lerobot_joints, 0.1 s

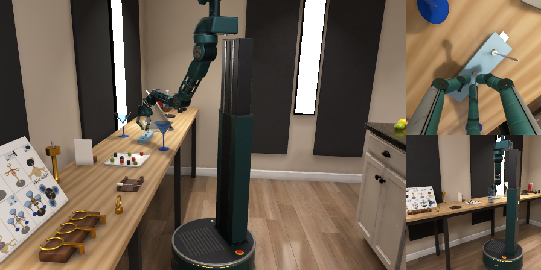R joints 70 29 69 32 -70 122, 307 -474 82, 2 -8 -100, -95 30 -4, 13, tips 0 -15 152, 13 7 152, -12 7 153. Torso joints 754. Base. Camera 775 1612 593, -38 -89 -25, -92 39 1
{"j1.pos": 70.2, "j2.pos": 28.9, "j3.pos": 69.2, "j4.pos": 32.3, "j5.pos": -69.7, "j6.pos": 122.3, "grip.pos": 9, "thumb_x.pos": 0.0, "thumb_y.pos": -14.7, "thumb_z.pos": 152.4, "index_x.pos": 12.9, "index_y.pos": 7.4, "index_z.pos": 152.3, "middle_x.pos": -12.5, "middle_y.pos": 7.2, "middle_z.pos": 152.5, "t1.pos": 753.9, "forward.pos": 0.0, "left.pos": 0.0, "turn_left.pos": 0.0}

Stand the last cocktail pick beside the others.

{"j1.pos": 70.6, "j2.pos": 25.8, "j3.pos": 84.1, "j4.pos": 32.1, "j5.pos": -75.1, "j6.pos": 125.3, "grip.pos": 9, "thumb_x.pos": 0.0, "thumb_y.pos": -14.2, "thumb_z.pos": 152.4, "index_x.pos": 13.1, "index_y.pos": 7.5, "index_z.pos": 152.2, "middle_x.pos": -12.5, "middle_y.pos": 7.5, "middle_z.pos": 152.5, "t1.pos": 753.9, "forward.pos": 0.0, "left.pos": 0.0, "turn_left.pos": 0.0}
